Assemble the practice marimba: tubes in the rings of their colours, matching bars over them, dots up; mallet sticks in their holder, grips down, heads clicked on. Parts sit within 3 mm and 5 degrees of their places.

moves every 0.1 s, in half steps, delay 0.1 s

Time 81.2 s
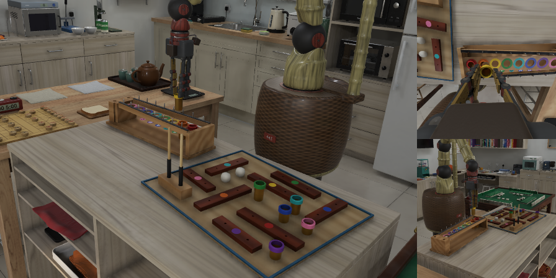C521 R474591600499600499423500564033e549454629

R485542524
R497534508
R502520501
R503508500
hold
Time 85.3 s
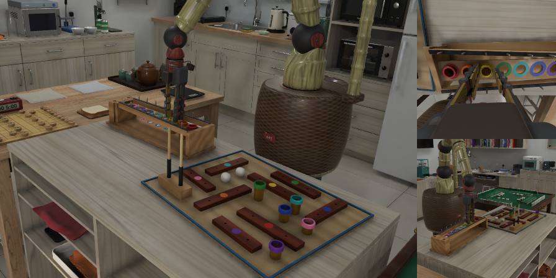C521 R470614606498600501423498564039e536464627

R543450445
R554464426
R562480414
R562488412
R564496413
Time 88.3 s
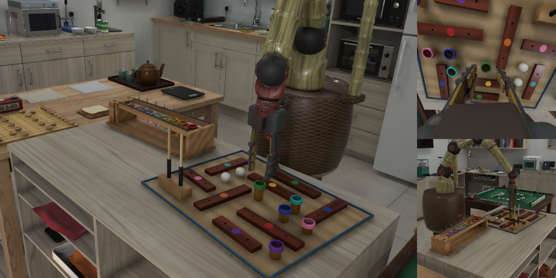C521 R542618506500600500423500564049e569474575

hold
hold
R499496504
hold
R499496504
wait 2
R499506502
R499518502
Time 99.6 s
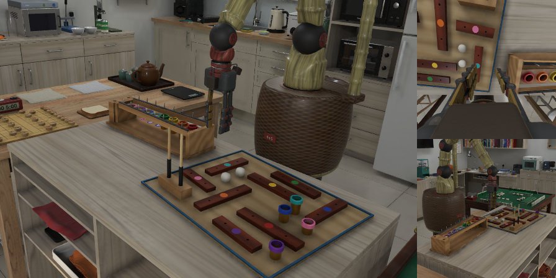C521 R512606554498600501423498564049e559458607

R570504417
R570506417
R570504417
R570504417
R570504417
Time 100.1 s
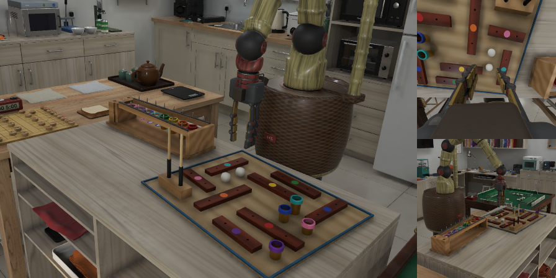C521 R531607532498600501423498564049e566461595

R569506419
R569506419
R570508417
R570508417
R568512421
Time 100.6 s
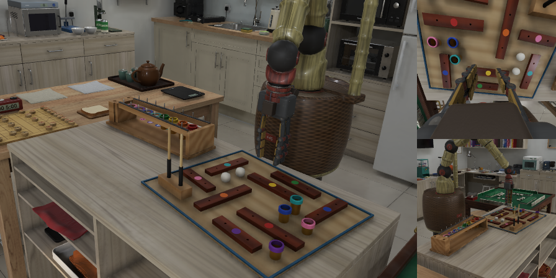C521 R550610509499600501423499564049e574467583

R564516426
R556522437
R544528450
R529528467
R513524485
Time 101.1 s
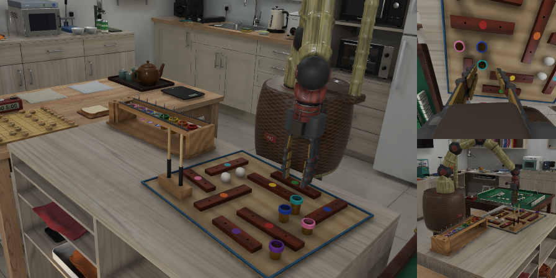C521 R565616492499600501423499564049e580476570

R502516497498500499500
hold
hold
hold
hold
hold
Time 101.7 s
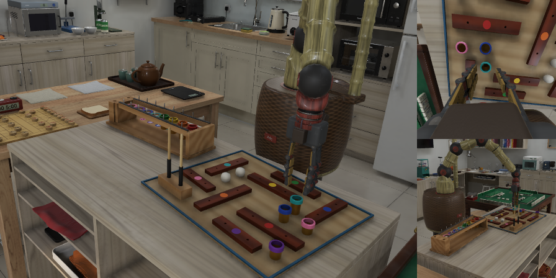C521 R566619490500600500423500564049e581479567

hold
hold
R498496506
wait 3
R499506502
R499516502
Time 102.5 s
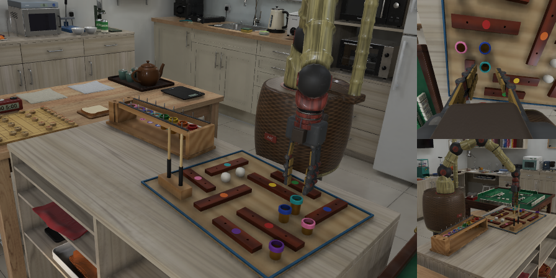C521 R566619491500600500423500564049e580479567

R499526502
R499528502
R499524504
R500516503498500499460
R500504503498500499460
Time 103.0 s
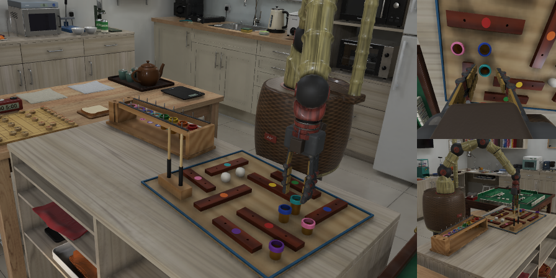C521 R566626491500600500423500564049e580483564

R500498503500500500460
R500496503
hold
R500496503500500500460
R500496503500500500460
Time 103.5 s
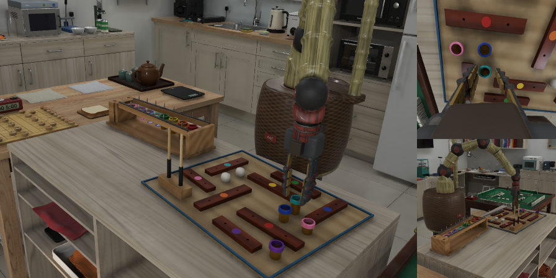C521 R566628491500600500423500564042e580484564

R500496503500500500466
hold
hold
R500494503
R500480503
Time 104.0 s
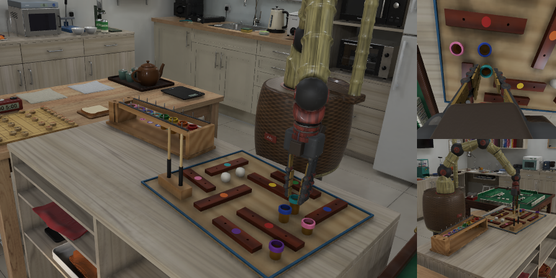C521 R566628491500600500423500564033e580484564

R497464508
R484444523
R467432542
R446432564
R432442584
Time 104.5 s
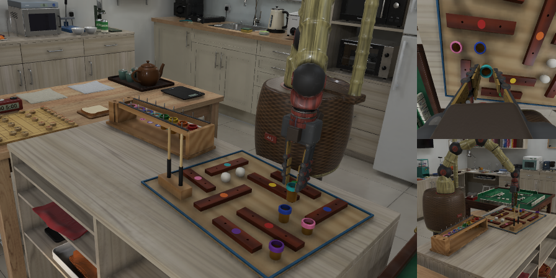C521 R562618495500600500423500564033e579476570

R422456594
R420464595
R419472597
R419474597
R418476599
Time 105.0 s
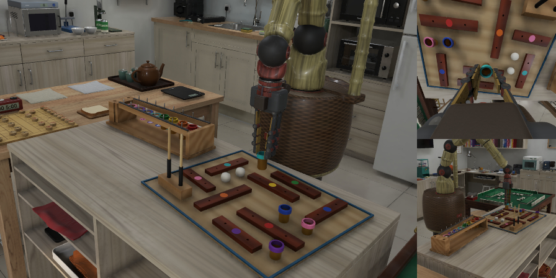C521 R542606518500600499423501564033e571464588

R418476599
R418476599
R418476599
R417476600
R417476600
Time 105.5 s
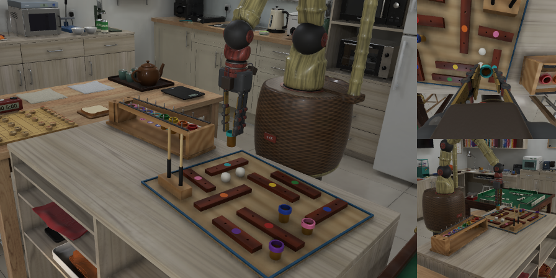C521 R520601543500600499423501564033e564457603

R418476599
R418478599
R416476598
R415476599
R415476599
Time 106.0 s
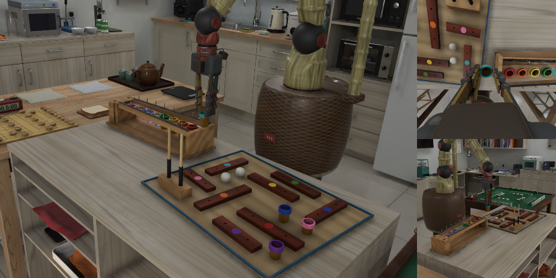C521 R498595569500600499423500564033e557454617

R417478600
R417478600500500503500
R418480599
R416482598
R415488599
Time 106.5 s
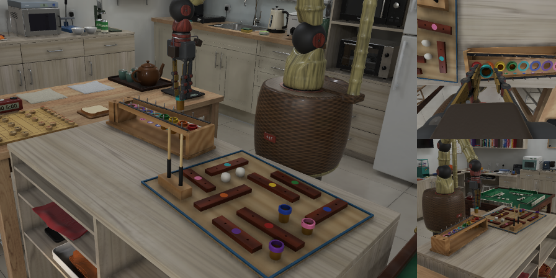C521 R476590595499600499423500564033e550454628

R419502597
R423514592
R437532576
R454548556
R475554531
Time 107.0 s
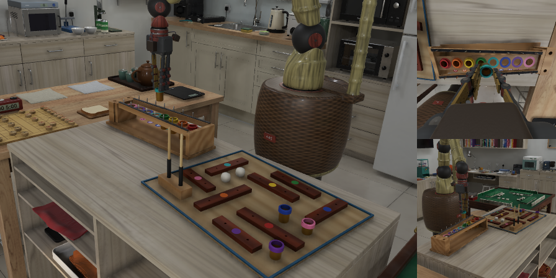C521 R455592619500600499423500564033e537460636

R489546512
R499532502
R503520500
hold
hold
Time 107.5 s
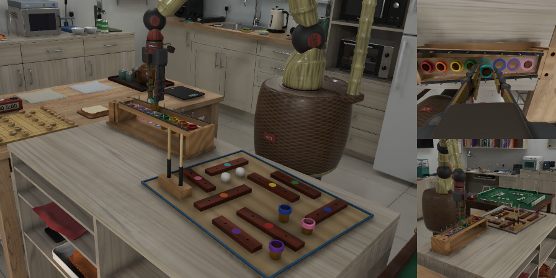C521 R451603623499600500423499564033e530465637

hold
hold
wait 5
R504496498
R505496496
hold
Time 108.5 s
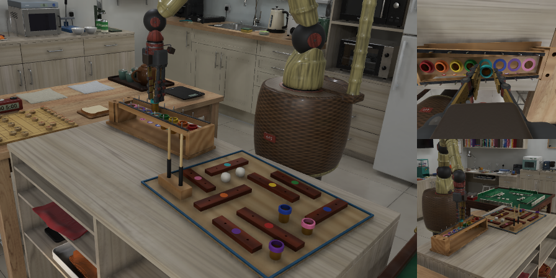C521 R451604623499600500423499564033e530466637

hold
hold
R506506499502500501500
R507514500
R507518500502500501500
R503516500502500501500
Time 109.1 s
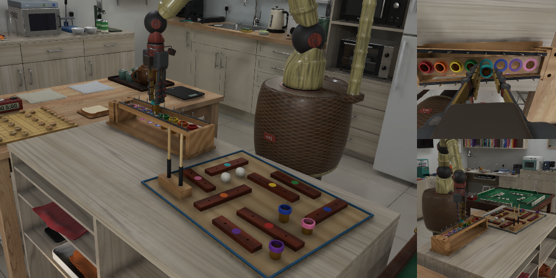C521 R452606622498600501423498564033e529466636

R503520500
R503526500
R503530500
R503530500
R503522500
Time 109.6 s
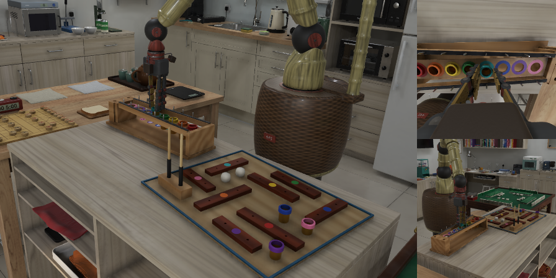C521 R452613622498600501423498564033e526470635

R503512500
hold
hold
R503498500500500500510
R503498500500500500506
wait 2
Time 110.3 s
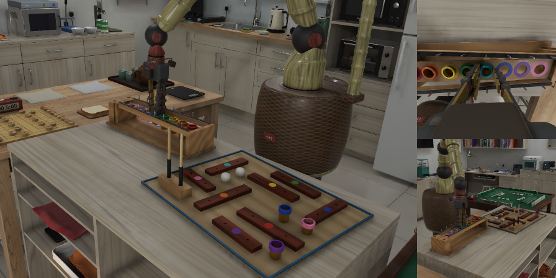C521 R452616622498600502423497564033e525472635

hold
R503498500
hold
hold
R503488500
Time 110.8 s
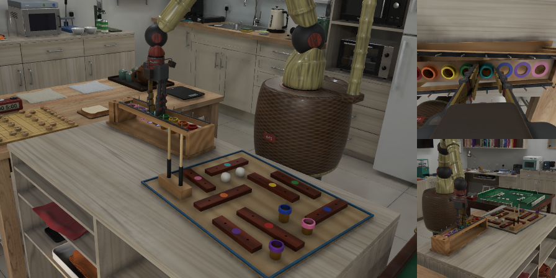C521 R452617622498600502423497564039e524472635

R503474500
R508454493
R517434480
R532430459500500500510
R550440435
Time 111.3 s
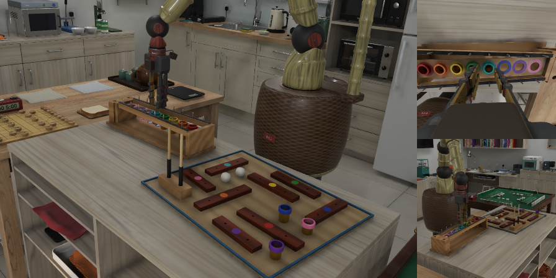C521 R454606619498600501423497564039e529467635

R560458418
R565476411
R568490411
R568498411
R569502409
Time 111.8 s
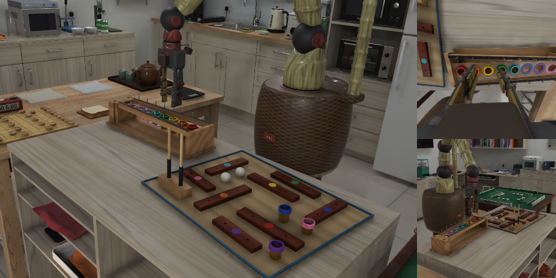C521 R470599597497600502423497564049e542459627

R569508409
R569508409
R568508411
R568508411497500498500
R566508410
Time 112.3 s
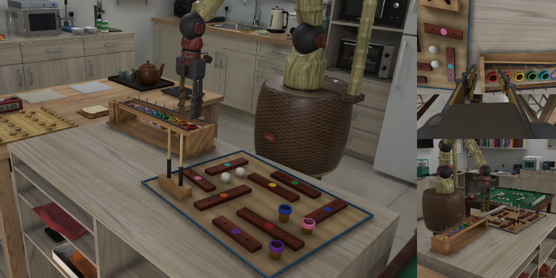C521 R488601573498600502423497564049e550458616

R566508410
R568510411
R568510411
R566508410
R566508410
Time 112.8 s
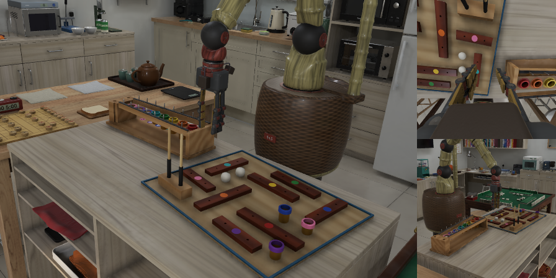C521 R506604549498600501423498564049e556460604

R565508411
R565510411
R565508411
R568508411
R568508411
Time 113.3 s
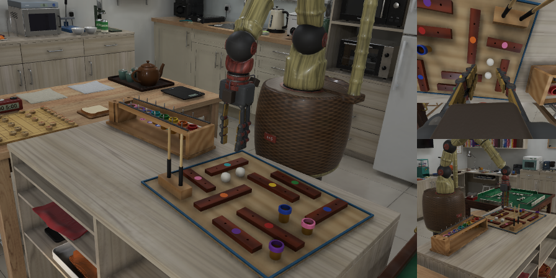C521 R524607524499600501423498564049e562465591

R566508412
R565508411497500498500
R565510411
R564514413
R562516414
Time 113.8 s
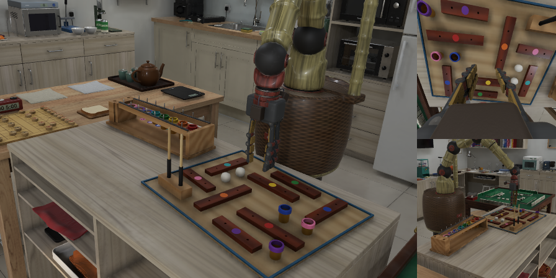C521 R542610500499600501423499564049e569472577

R560520418
R555524428
R543528445
R527528463
R513528485
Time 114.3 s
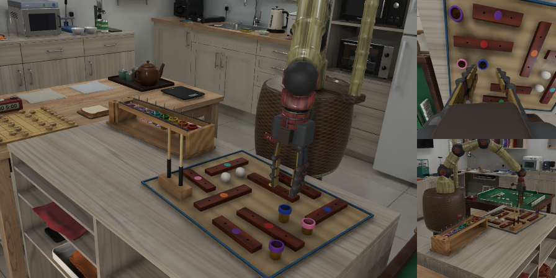C521 R556617481500600501423499564049e575483563

R504518498
R499506504
hold
hold
hold
